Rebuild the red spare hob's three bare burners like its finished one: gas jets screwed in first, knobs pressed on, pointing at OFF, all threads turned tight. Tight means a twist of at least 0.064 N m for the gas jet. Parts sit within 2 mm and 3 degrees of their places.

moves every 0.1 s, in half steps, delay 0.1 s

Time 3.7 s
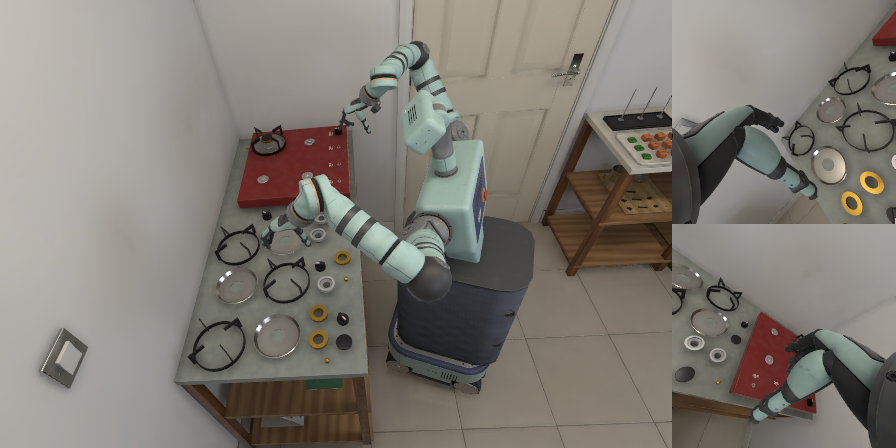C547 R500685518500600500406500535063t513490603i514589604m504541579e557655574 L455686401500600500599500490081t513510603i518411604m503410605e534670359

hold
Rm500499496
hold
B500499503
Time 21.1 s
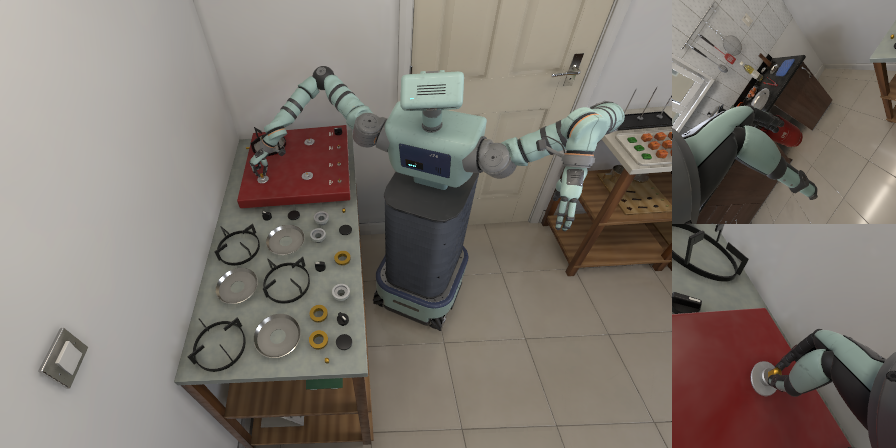C547 R400759560498600499404497471002t513528604i514549605m505538552e472688616 L622685412500600500524500597081t513510603i518411604m503410605e675670484

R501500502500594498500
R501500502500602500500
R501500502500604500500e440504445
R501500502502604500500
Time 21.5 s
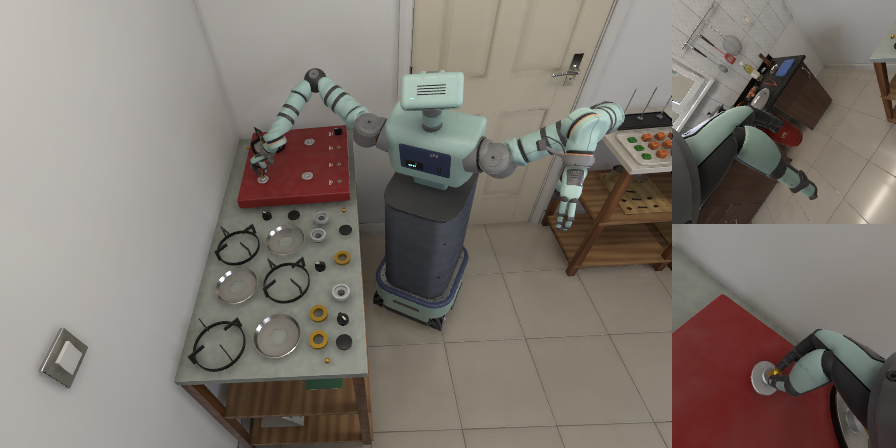C547 R400759560500600499406500535002t513528604i513548605m505538552e464687608 L622686412500600500524500597081t513510603i518411604m503410605e675670484

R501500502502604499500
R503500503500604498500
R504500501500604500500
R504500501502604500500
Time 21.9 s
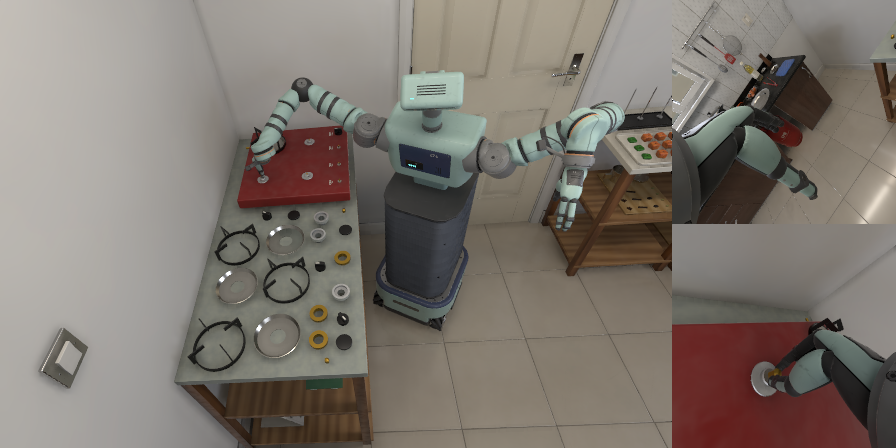C547 R400760561500600499459501591003t513528604i513548605m505538552e452689595 L622686412500600500524500597081t513510603i518411604m503410605e675670485

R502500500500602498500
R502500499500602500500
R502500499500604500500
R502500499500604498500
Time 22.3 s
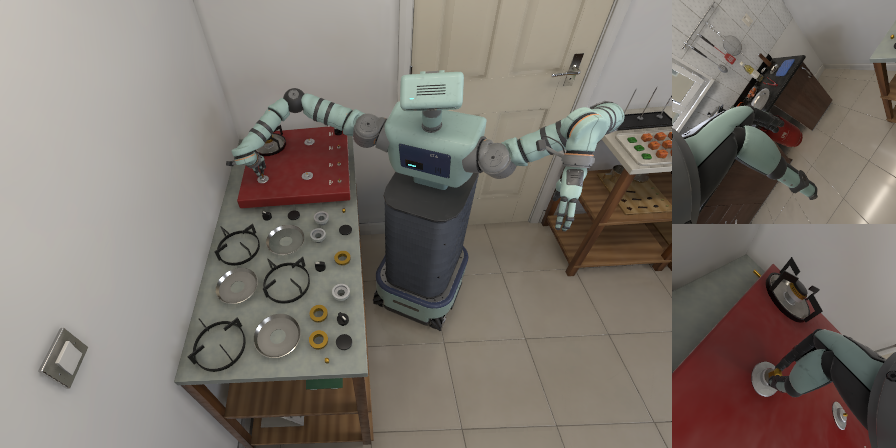C547 R400760560500600500535500594003t512528604i513548605m505538552e445693585 L622685412500600500524500597081t513510603i518411604m503410605e675670485

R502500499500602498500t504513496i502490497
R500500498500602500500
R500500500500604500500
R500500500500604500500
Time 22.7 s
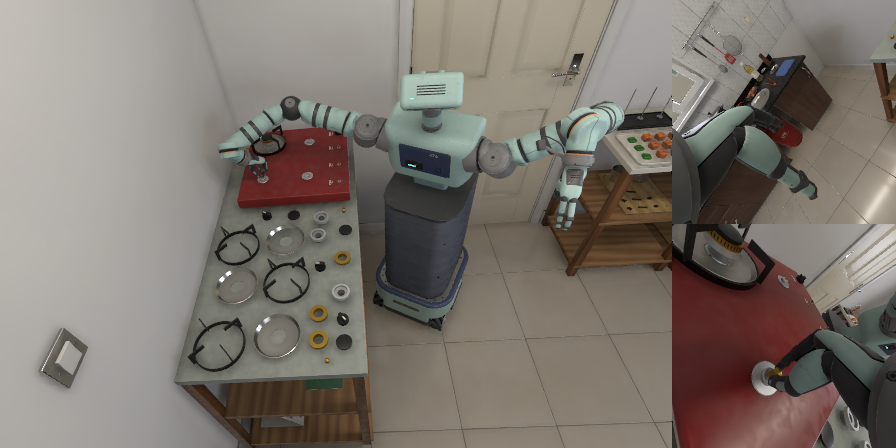C547 R400760560500600500591500542003t513528604i514549606m505538552e442697579 L622685412500600500524500597081t513510603i518411604m503410605e675670485

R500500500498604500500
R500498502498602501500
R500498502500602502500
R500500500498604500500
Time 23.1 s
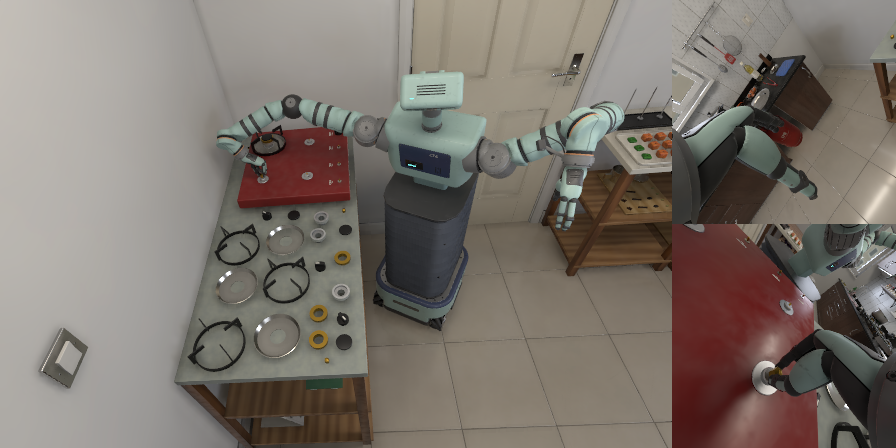C547 R400760560499600500594501466002t513529604i514549606m505538552e444697584 L622685412500600500524500597081t513510603i518411604m503410605e675670485

R500500500498604500500e540466554
R500498502498604500500
R500500502498604501500
R500500502498604501500
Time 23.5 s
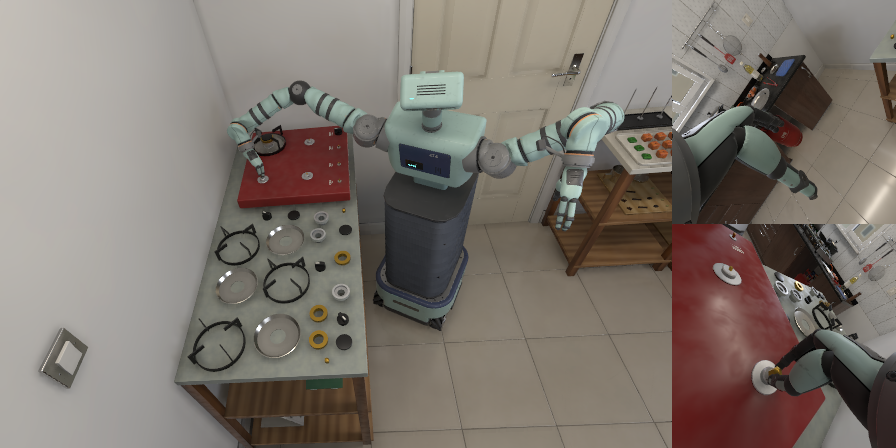C547 R400760560500600501542501409002t514529604i514549606m505538552e452689595 L622685412500600500524500597081t513510603i518411604m503410605e675670485

R501498502498600500500
R501498502498584500500
R500498500498562501500t501509497i501491497
R500498500498536501500t500503499i500497499
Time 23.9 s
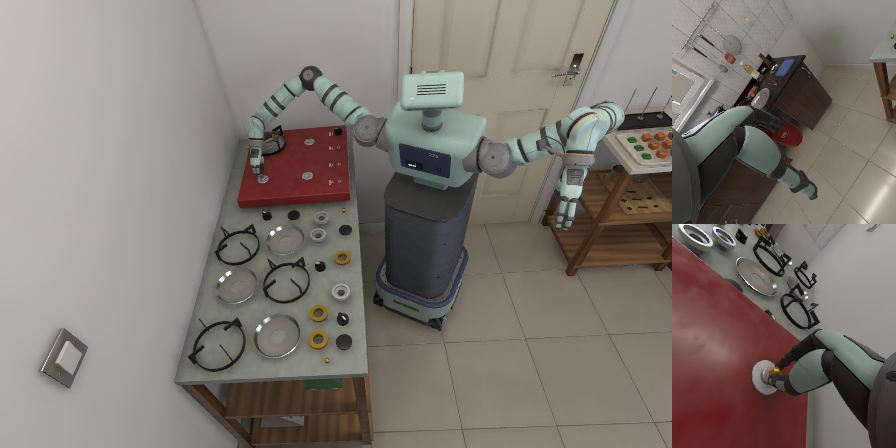C547 R400760560500600501471501404002t514529604i514549606m505538552e463680603 L622685412500600500524500597081t513510603i518411604m503410605e675670484

R502498500500516500500t501500500i500501500
R502500500500506500500t501499500i500502500
Rt501499500i500502500
Rt501498500i500502500
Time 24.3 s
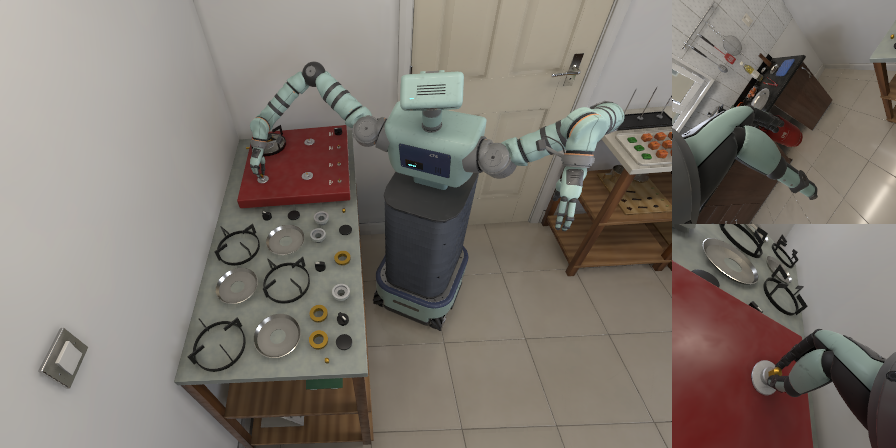C547 R400760560500600501455501411005t514527604i514551606m505538552e465677604 L622685412500600500524500597081t513510603i518411604m503410605e675670484

Rt500497500i500503500
hold
R501496502500496500500t499499500i499503500m500499502
R501496502500476500500t499501500i499501500m500498506e490520506
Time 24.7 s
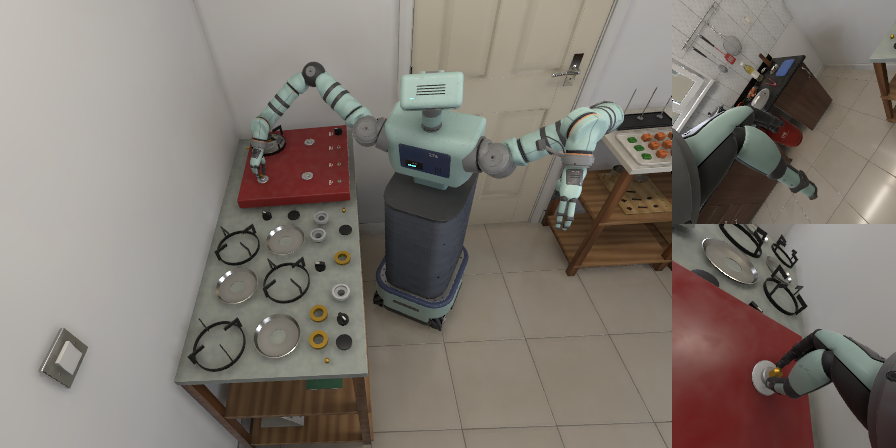C547 R400760560500600500455500411009t514524604i514554606m505538552e465678604 L622685412500600500524500597081t513510603i518411604m503410605e675670485

R504498501500450500500t499501500m500499507
R502498500500422500500m500500506
R501498502500400500500m500500504
R502498500500392500500m500500502
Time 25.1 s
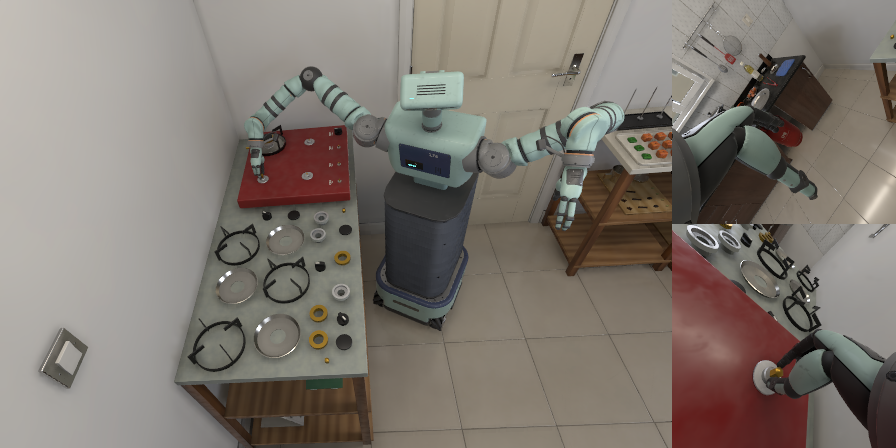C547 R400760560500600501490500400009t513524604i513555606m505536559e461683603 L622685413500600500524500597081t513510603i518411604m503410605e675670485

R500498500500392500500m500500502
R502496500500392500500
R504496501502392500500
R504498501502392500500
